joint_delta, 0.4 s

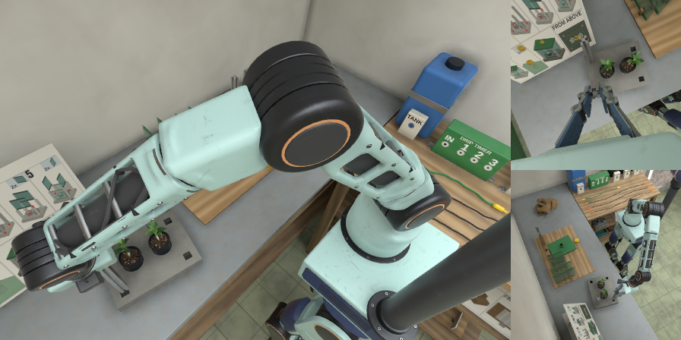R joints -64 40 -6 90 -23 47 87, 409 448 229, 36 -9 -93, -21 -98 2, 19. Torso joints 438. Base. Camera 35 426 869, 39 -48 -78, -73 -69 6

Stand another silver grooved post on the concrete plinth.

R501508499501500486504488 B500500500
